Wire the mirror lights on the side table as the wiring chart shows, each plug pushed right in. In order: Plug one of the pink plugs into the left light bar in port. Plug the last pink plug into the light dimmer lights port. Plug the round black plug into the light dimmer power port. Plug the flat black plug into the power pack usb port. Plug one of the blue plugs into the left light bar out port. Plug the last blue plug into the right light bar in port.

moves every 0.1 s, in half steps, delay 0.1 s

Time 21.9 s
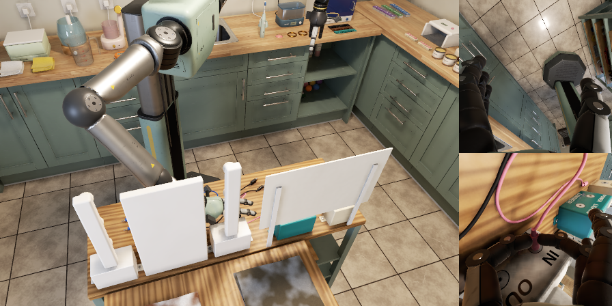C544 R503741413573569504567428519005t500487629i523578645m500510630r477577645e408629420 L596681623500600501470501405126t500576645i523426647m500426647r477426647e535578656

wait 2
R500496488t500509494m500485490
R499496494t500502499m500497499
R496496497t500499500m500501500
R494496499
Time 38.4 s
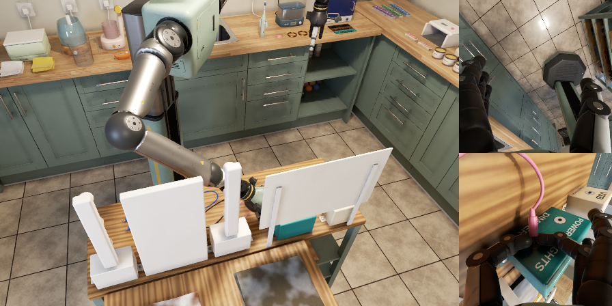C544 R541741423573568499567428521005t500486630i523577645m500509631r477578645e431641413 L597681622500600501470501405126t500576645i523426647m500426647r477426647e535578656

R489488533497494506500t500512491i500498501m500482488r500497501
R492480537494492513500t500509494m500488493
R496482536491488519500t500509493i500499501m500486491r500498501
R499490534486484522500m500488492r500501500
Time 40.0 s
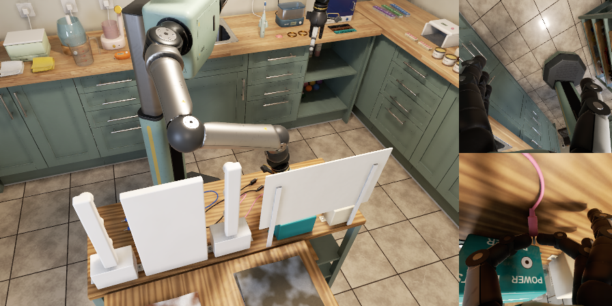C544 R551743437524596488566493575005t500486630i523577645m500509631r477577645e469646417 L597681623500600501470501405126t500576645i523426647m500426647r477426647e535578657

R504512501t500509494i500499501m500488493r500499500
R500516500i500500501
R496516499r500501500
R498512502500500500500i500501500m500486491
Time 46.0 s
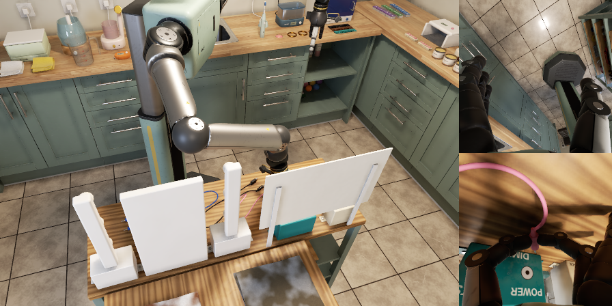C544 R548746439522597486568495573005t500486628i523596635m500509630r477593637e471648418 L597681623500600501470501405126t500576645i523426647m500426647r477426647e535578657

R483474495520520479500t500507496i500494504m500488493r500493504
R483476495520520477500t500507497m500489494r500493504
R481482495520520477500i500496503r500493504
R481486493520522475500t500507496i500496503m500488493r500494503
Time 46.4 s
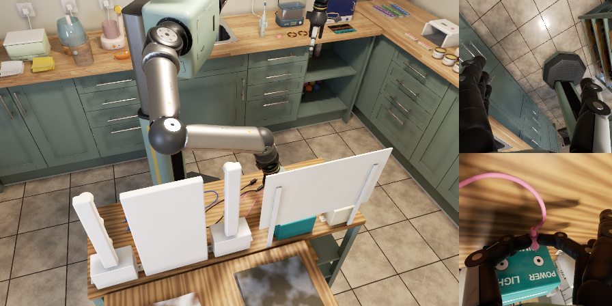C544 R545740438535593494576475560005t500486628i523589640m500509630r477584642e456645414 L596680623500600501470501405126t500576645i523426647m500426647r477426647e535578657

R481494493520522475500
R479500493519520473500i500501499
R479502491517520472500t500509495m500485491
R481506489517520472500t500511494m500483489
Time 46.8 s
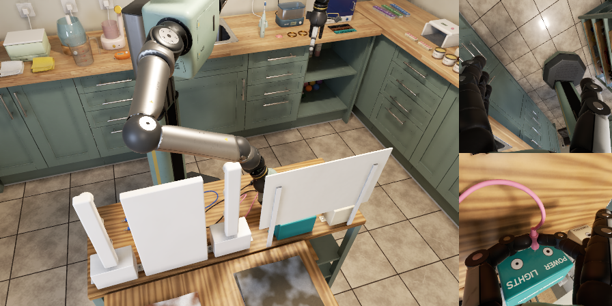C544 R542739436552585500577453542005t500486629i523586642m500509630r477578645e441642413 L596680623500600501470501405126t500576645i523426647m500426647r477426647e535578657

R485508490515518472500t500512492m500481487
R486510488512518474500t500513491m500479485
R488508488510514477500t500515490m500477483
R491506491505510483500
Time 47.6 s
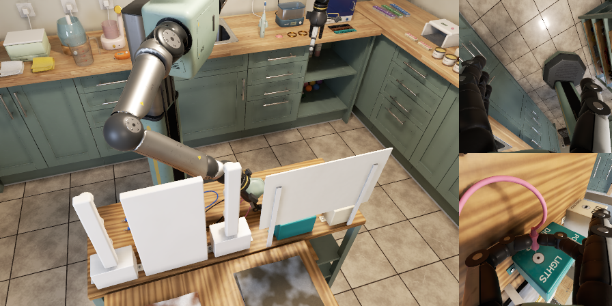C544 R538741432573568498567428520005t500487628i523584643m500509630r477578645e431642414 L596680622500600501470501405126t500576645i523426647m500426647r477426647e535578656

hold
Rr500501499
R500498502
R501498504
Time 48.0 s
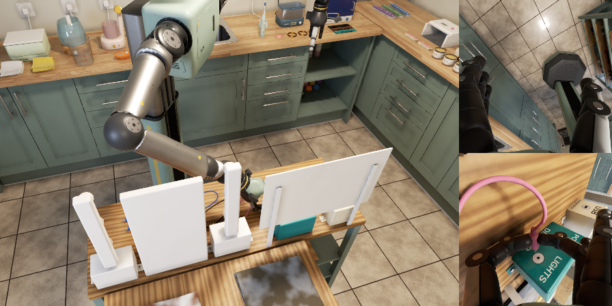C544 R538741432573568498567428520005t500487629i523587641m500509631r477576646e431642414 L596680622500600501470501405126t500576645i523426647m500426647r477426647e535578656

hold
hold
hold
R499496492502496498500
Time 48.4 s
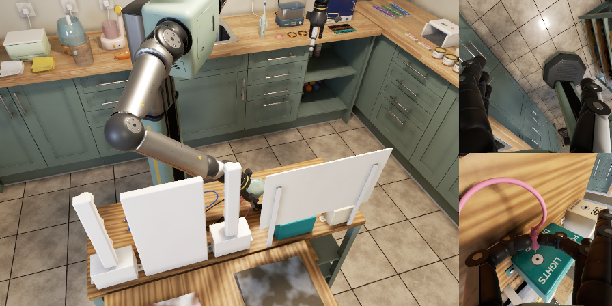C544 R538741433573568498567428520005t500487629i523588641m500509631r477577645e431642414 L596680622500600501470501405126t500576645i523426647m500426647r477426647e535578656

R502492484504492499500
R503494482
R503498482
R504500485
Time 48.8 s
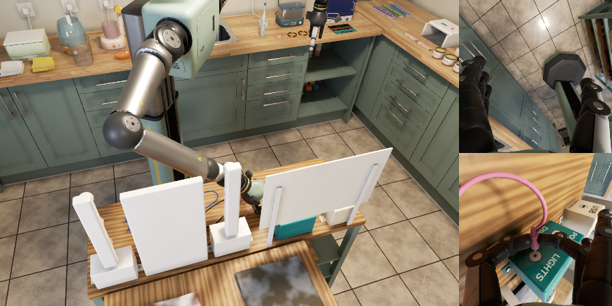C544 R539741430574567502566428521005t500487629i523588641m500509631r477577645e430641414 L596680622500600501470501405126t500576645i523426647m500426647r477426647e535578656

R506500487
R506500491
R503500492
R501498492
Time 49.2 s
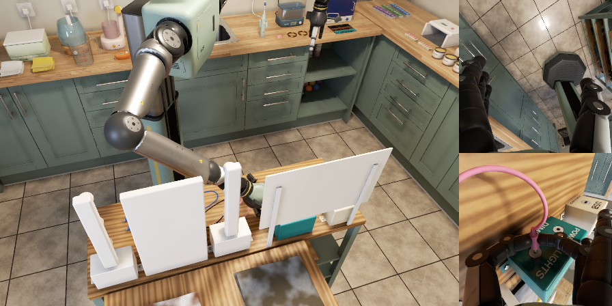C544 R540741427574568502566428521005t500487629i523588641m500509630r477577645e431641414 L596680622500600501470501405126t500576645i523426647m500426647r477426647e535578657

R500496490
R500496490t500509495m500485491r500501500
R502496488t500511494m500483490
R502498488t500512492m500481487
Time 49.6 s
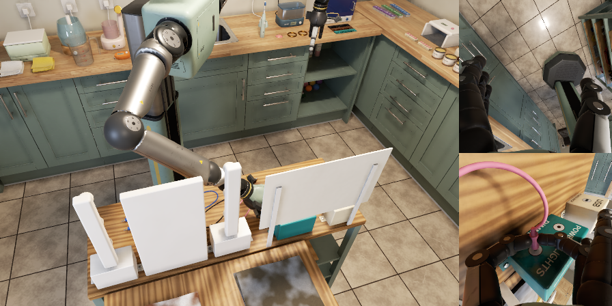C544 R540741426574568502566428521005t500487629i523588641m500509631r477577645e431641414 L596680623500600501470501405126t500576645i523426647m500426647r477426647e535578657

R502496486t500513491m500479485
R503496482t500515490m500477483
R505496479m500476482
R506496477
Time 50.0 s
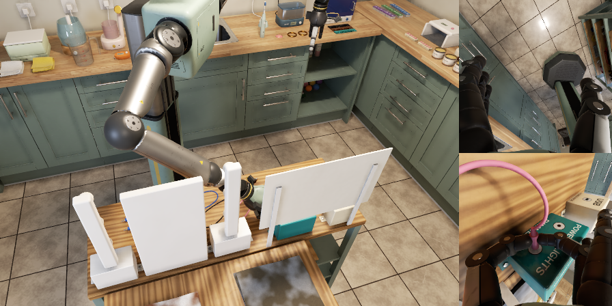C544 R541741425574568502566428521005t500487628i523588641m500509630r477578645e431641414 L596681623500600501470501405126t500576645i523426647m500426647r477426647e535578656

R506496477
hold
hold
hold
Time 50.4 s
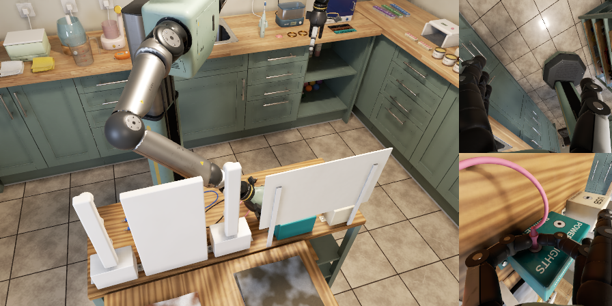C544 R541741424573568503566428521005t500487628i523588641m500509630r477578645e431641414 L596681623500600501470500405126t500576645i523426647m500426647r477426647e535578656

R502496486t500512493m500481488
R500496490t500504498m500493497
R499496494t500499500m500499500
R496494497m500501500
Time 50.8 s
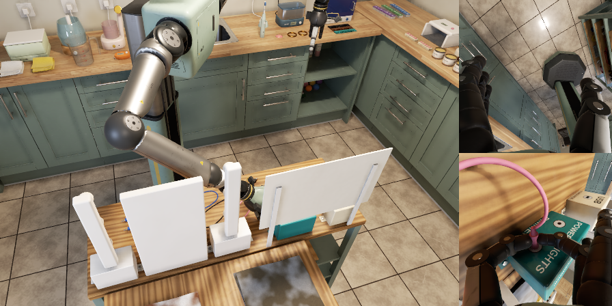C544 R541741424574568502566428521005t500487629i523588641m500509631r477578645e431641414 L597681623500600501470501405126t500576645i523426647m500426647r477426647e535578656

R490490500t500499500
R483484505t500499500m500501500
R479474517496494501500t500497500i500502499m500504500r500503499
R480466527493490505500t500494500i500508494m500508500r500513493
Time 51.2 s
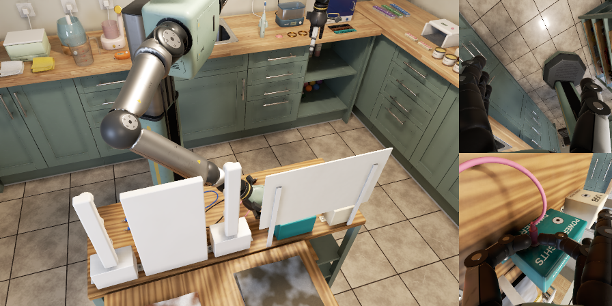C544 R539738424574568502566428522007t500485629i523588641m500510631r477578645e429640413 L597680622500600501470501405126t500576645i523426647m500426647r477426647e535578656

R481462533491484507500t500494500i500510492m500508500r500516491
R482462538489478506500t500496500r500516490
R482468538489474508500r500513491
R484474536488470510500i500505496r500510493
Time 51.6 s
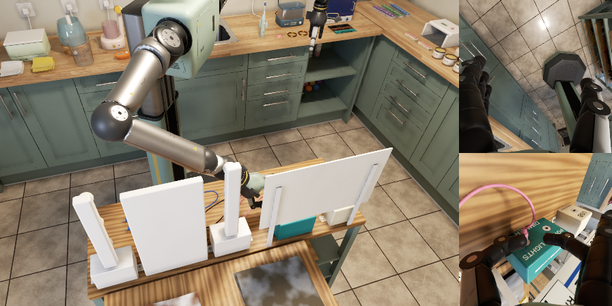C544 R535731431570571506565433536021t500480629i523593637m500518631r477594636e425634414 L596680623500600501470501405126t500576645i523426647m500426647r477426647e535578656

R486480534488468510500r500506495
R487486532488466510500r500503497
R489488529487466508500r500502498
R490492525487466508500i500505496r500503497
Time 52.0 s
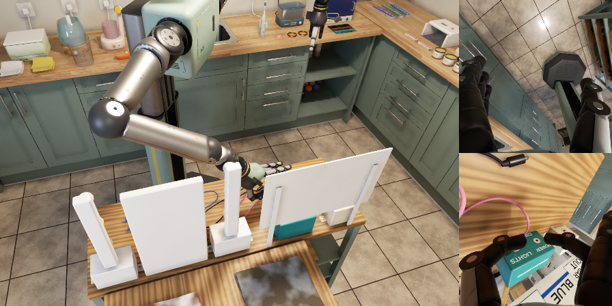C544 R532727439561577516558442557022t500479629i523594636m500518631r477600632e424632414 L596680622500600501470501405126t500576645i523426647m500426647r477426647e535578656

R490494523487466506500
R491498521485466506500
R493500521485464506500i500504497
R493502519485464504500i500504497
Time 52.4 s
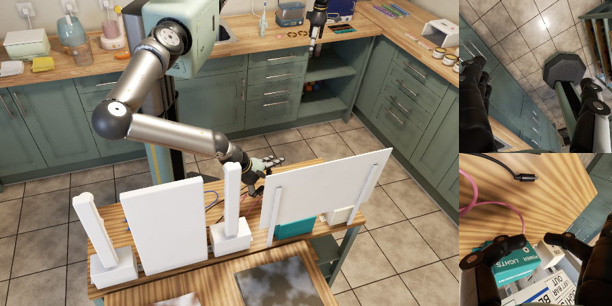C544 R530727443553582522543452576022t500479629i523597634m500518631r477600632e426633414 L596680622500600501470501405126t500576645i523426647m500426647r477426647e535578656

R495502517485466504500i500504496
R495504517485466504500i500504496
R494506515485468504500
R494508515486468502500i500502498e529506496
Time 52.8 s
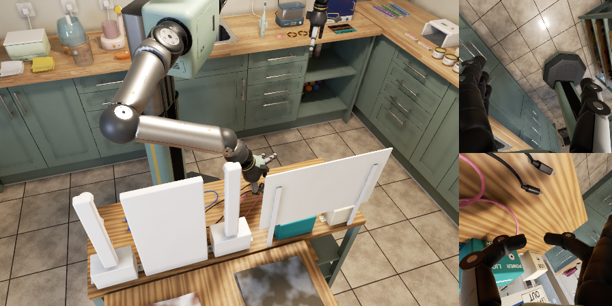C544 R529728447545586525525461589022t500479629i523599633m500518631r477600632e430635413 L596680623500600501470501405126t500576645i523426647m500426647r477426647e535578656

R496508515486466502500
R496510514486464502500
R494512513486464502500
R496512514486466502500i500505495
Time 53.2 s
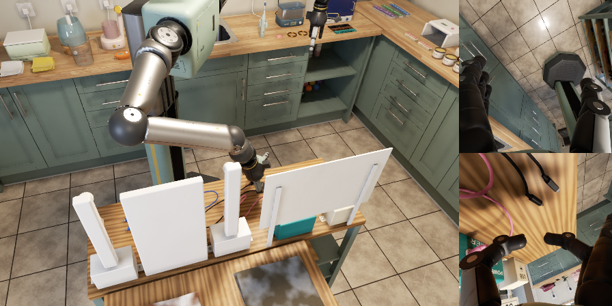C544 R528730450536590527498472596022t500479629i523597634m500518631r477600632e435637412 L596680623500600501470501405126t500576645i523426647m500426647r477426647e535578657

R496512514486466502500
R496512514486466500500
R496512512484468499500
R496514510484468499500
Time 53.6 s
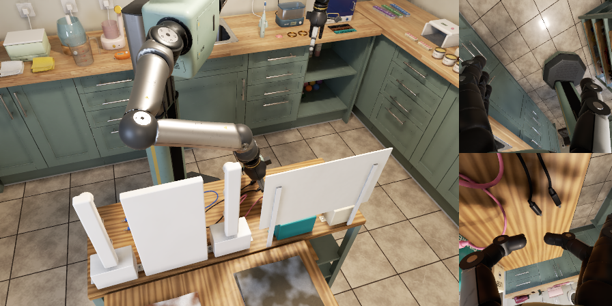C544 R528733452529592526476481595022t500479629i523598633m500518631r477600632e441639412 L596680623500600501470501405126t500576645i523426647m500426647r477426647e535578657

R498516512486466500500
R496516510486466500500
R497514508486466500500
R497514508486468500500
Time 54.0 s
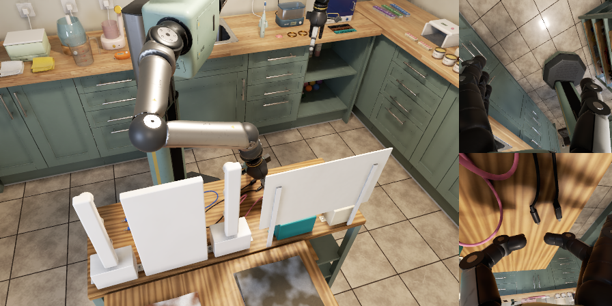C544 R527737454522595521449492586022t500479629i523598633m500518631r477600632e446642413 L596680623500600501470501405126t500576645i523426647m500426647r477426647e535578657

R497512508488476498500
R497508506490480498500
hold
R498500502498496500500
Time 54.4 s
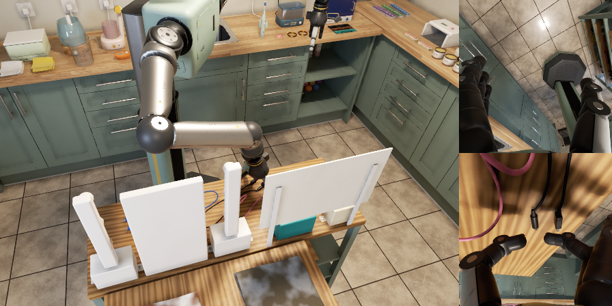C544 R527740456519597518434499576022t500479629i523598633m500518631r477600632e450643413 L596680623500600501470501405126t500576645i523426647m500426647r477426647e535578657

hold
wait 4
R496498499
hold
hold
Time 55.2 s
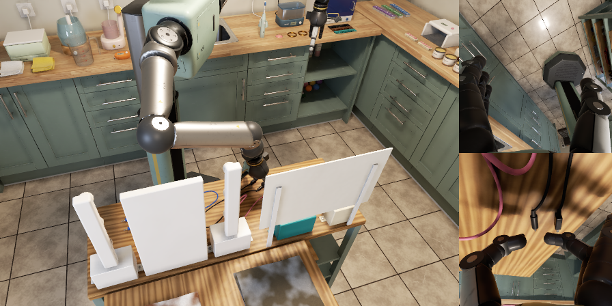C544 R527740455519597517434499575022t500479629i523598633m500518631r477600632e451643413 L596681623500600501470501405126t500576645i523426647m500426647r477426647e535578657

hold
R502516500504500503500
R504530501507500505500
R502532500507498507500
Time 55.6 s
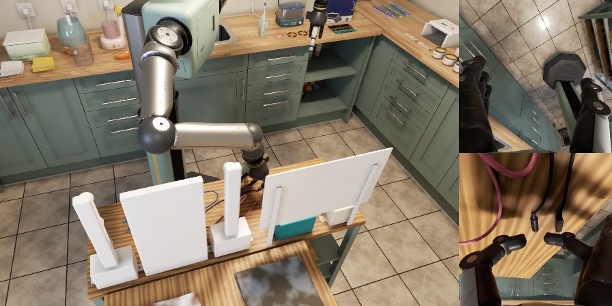C544 R527742455518597519434497575022t500479629i523598633m500518631r477600632e451644413 L596680623500600501470501405126t500576645i523426647m500426647r477426647e535578657

R502526498507500505500e522504503
R500520498506500503500e516502502
R500512498e512508504
R503506494
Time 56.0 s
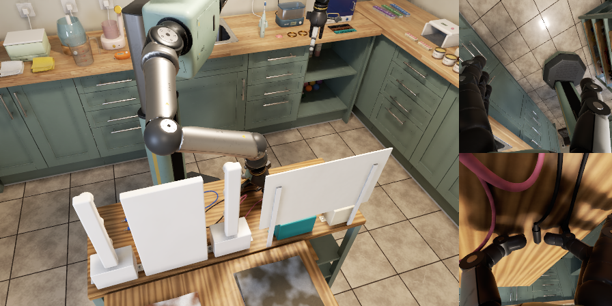C544 R528748455514596524434491575022t500479629i523598633m500518631r477600632e455646414 L597681623500600501470501405126t500576645i523426647m500426647r477426647e535578657

R506504491m500501500
R508502489
R508502489498500500500
R505504493494500497500
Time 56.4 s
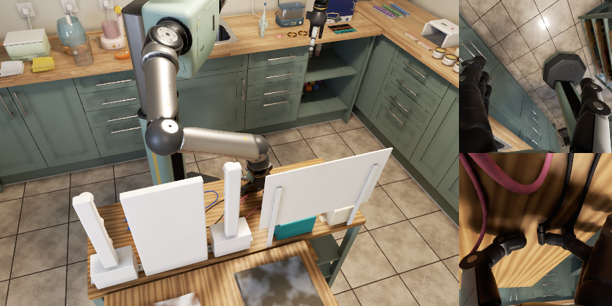C544 R529748453514596524434491574022t500479629i523598633m500519631r477600632e456646414 L596681623500600501470501405126t500576645i523426647m500426647r477426647e535578657

R500504500493500493500
R495506503491500491500
R493510503491502493500
R493510505493500495500
